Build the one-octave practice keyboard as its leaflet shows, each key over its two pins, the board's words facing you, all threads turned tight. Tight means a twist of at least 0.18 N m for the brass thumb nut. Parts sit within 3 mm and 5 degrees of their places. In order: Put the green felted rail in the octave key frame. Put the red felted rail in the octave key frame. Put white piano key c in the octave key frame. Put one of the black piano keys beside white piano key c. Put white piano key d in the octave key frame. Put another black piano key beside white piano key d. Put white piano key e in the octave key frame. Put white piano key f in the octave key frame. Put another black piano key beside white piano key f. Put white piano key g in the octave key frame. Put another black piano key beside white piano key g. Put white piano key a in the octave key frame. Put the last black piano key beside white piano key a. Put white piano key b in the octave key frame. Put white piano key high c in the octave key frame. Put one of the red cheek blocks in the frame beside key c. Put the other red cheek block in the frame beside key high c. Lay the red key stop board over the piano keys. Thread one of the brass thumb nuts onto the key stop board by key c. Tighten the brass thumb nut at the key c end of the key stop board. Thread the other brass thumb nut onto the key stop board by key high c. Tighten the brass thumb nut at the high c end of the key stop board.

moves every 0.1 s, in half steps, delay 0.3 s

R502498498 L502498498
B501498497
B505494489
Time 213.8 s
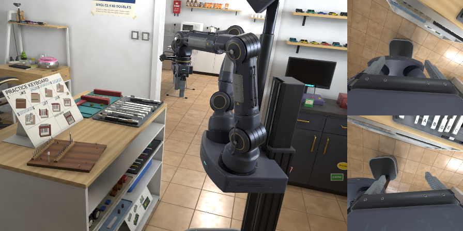C521 R512614662500600500492500600110e582535634 L515595569500600500492500600110e563533507

L502500500 B510488477
B515482466
B519476455
B522471447
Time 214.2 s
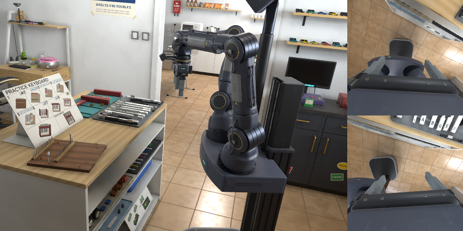C521 R514613667500600500495500600110e583535636 L514595574500600500495500600110e559533511

B525466439
B528461431
B530459426
B531457422
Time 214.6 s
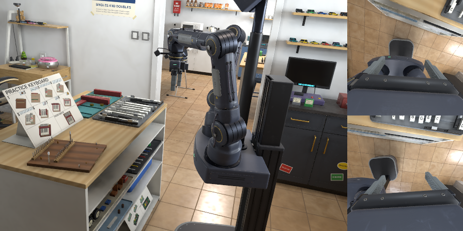C521 R523613693500600500513500599110e584535649 L506595602500600500514500599110e541533528

B532457421
B532457421
B531457423
B529459427
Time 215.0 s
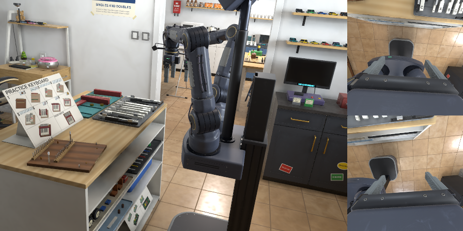C521 R541614724500600500536500593110e590535666 L503595639500600500536500593110e521533558

B527463433
B525467439
B521472448
B518477457
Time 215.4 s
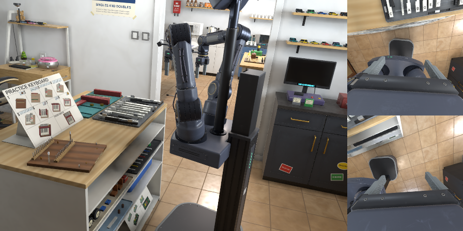C521 R561614746500600500553500585110e600535681 L508595670500600500553500585110e509533591

B514482467
B509489479
B505494489
B502499494
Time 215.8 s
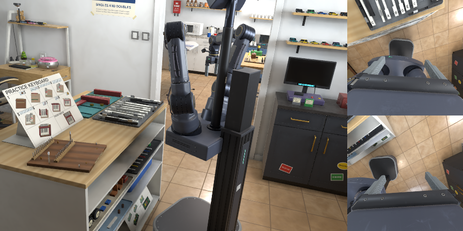C521 R579614759500600500565500576110e607535688 L515595691500600500565500576110e505533612

B503500487
B505500476
B508500464
B511500454
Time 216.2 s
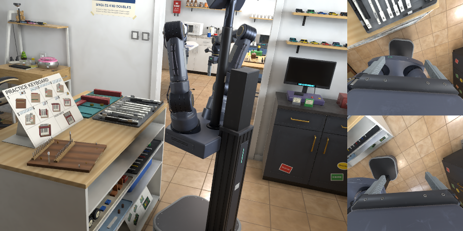C521 R582613759500600500567500574110e609535689 L516595693500600500567500574110e504533616

B514500444
B515499437
B516499432
B517499427
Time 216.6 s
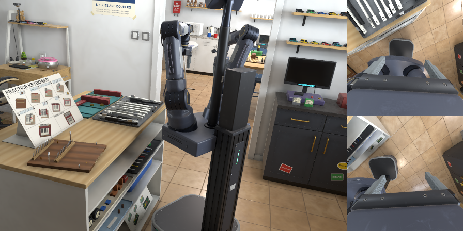C521 R598613759500600500578500563110e613535686 L522595704500600500578500563110e499533628

B518499422
B518498422
B518498423
B518499425
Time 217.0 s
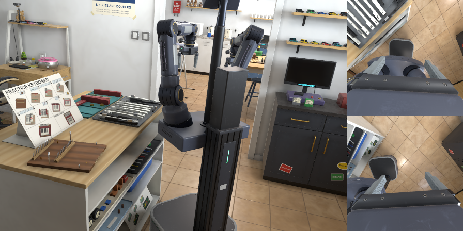C521 R617613755500600500589500547110e618535679 L533595716500600500589500546110e495533647

B517499428
B516499433
B514499441
B512499450
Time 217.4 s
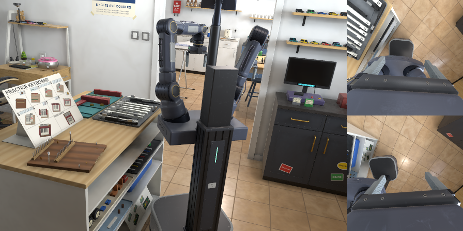C521 R641613744500600500597500523110e623535671 L549595727500600500597500523110e495533669

B510500459
B507500469
B505500479
hold
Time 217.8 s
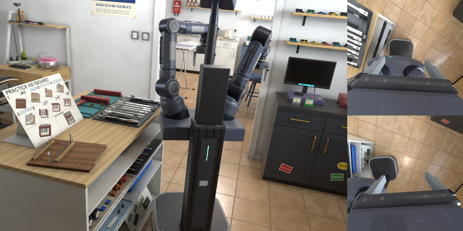C521 R652614736500600500600500510110e624535666 L559595732500600500600500510110e498533683

hold
hold
hold
hold
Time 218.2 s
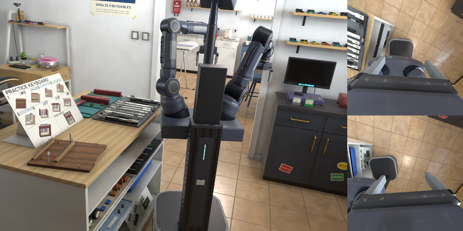C521 R655614734500600500600500506110e624535664 L561595733500600500600500506110e498533686

L484504502500496500500
L465510507500494500494
L441518512500490500500
L424524517500484500488
L404530521500480500500
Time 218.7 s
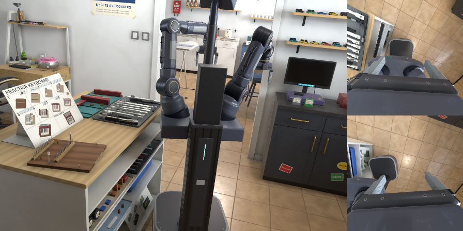C521 R655614734500600500600500506110e625535664 L559596733500600500600500508110e496533685

L392534525500478500483
L388536526500478500500
L388536526500478500494
L390536525500476500500
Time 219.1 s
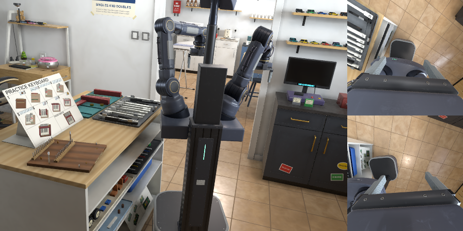C521 R655614734500600500600500506110e624535664 L542601737500600499598500520093e487533681

L388536526500476502495
L388536526500478502500
L392536525500478500494
L392536525500478500500
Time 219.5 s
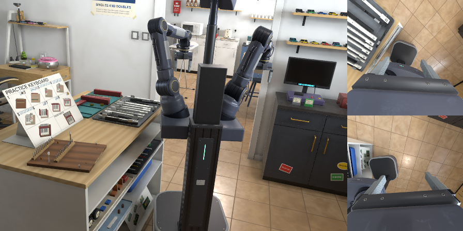C521 R654613734500600500600500506110e625535664 L518610743500600499593500537082e479534677

L392536525500478502495
L390534525500476502500
L391536527500476502494
L393536527502478502500
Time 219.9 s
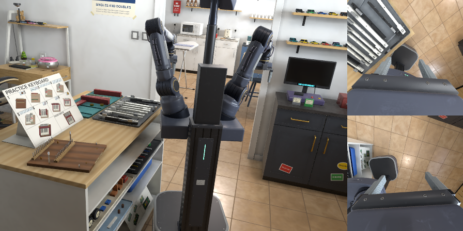C521 R654613734500600500600500506110e624535664 L491619749500600499584501554071e477535677

L390536525502478502495
L392534525500478500500
L392534525500478500494
L389536528500476502500
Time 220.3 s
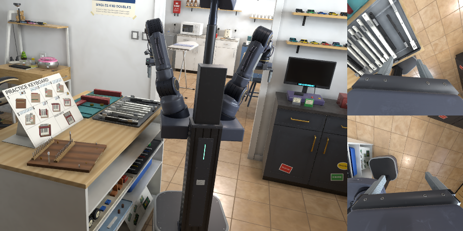C521 R654613734500600500600500506110e624535664 L470626755500600499575501566060e477537685

L389536528500476502495
L392536525500478502500
L390536525502478502494
L391536527502478502500
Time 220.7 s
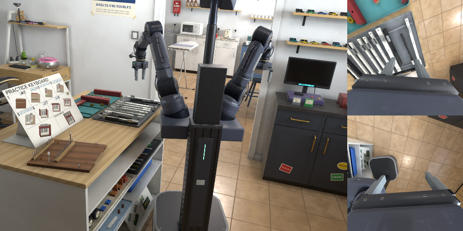C521 R654613734500600500600500506110e624535664 L443635761500600498561502579049e474542699

L389536528500476502495
L393536527500476500500
L397536526502478500495
L404536523502480502500
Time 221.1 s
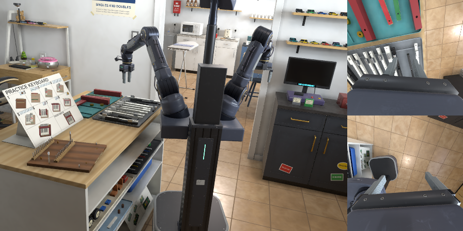C521 R654613734500600500600500506110e624535664 L419643767500600498546502589038e465554713

L418536519500484502500
L443538514500488502500
L467542509502492502500
L487534506
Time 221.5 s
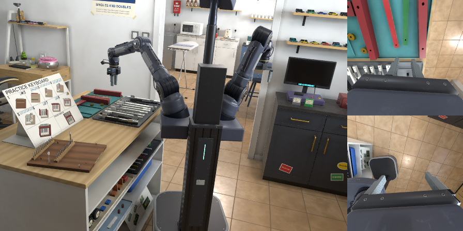C521 R654613734500600500600500506110e624535664 L398651772500600497533502594033e454572722

L498524502
L502516498500500500500
L502512498
hold
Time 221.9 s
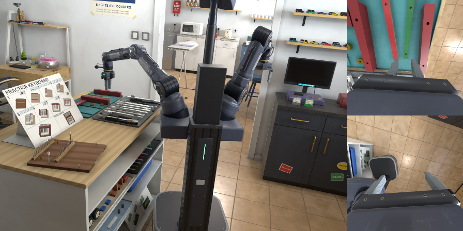C521 R654613734500600500600500506110e624535664 L393659773500600498529502596033e450579724

L502500498
hold
hold
hold
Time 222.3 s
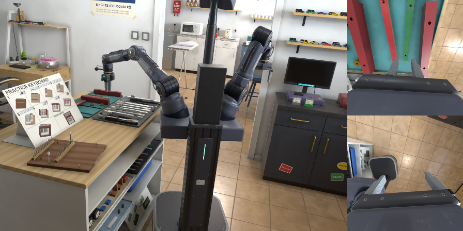C521 R654613734500600500600500506110e624535664 L393661773500600498529502596033e450580724

hold
L502496498
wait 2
L502498498
hold
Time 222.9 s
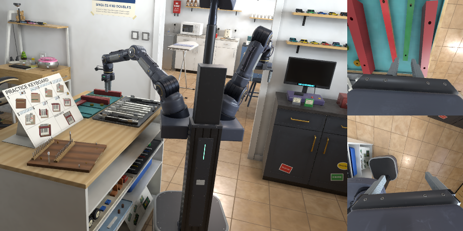C521 R654613734500600500600500506110e624535664 L394661773500600498529502596033e450580724

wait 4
L492508499
L486518498
L490526497
L496528499
L500532498
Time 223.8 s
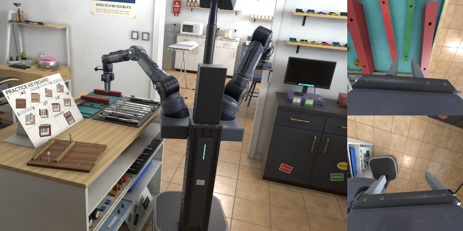C521 R654613734500600500600500506110e624535664 L391664773500600498529502596033e449582725

L502530498
L502530498
L502524498
L502512498
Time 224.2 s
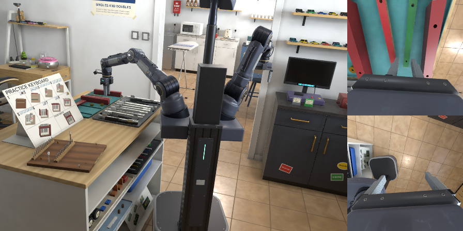C521 R654613734500600500600500506110e624535664 L391671773500600498529502596033e447586726

hold
hold
L500498498500500500467
hold
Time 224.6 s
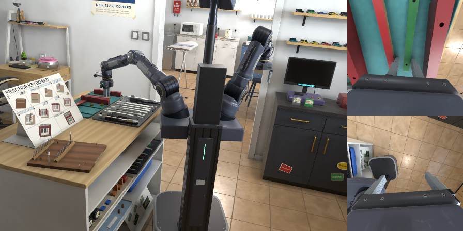C521 R654613734500600500600500506110e624535664 L391673773500600498529502596033e447587726

L502498498
hold
hold
hold
hold
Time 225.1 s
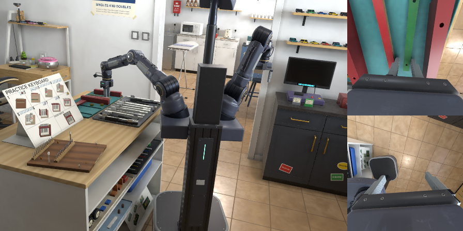C521 R654613734500600500600500506110e624535664 L391673773500600498529502596018e447587726

hold
L502482500
L502462500
L500434498
L503420490500498500500
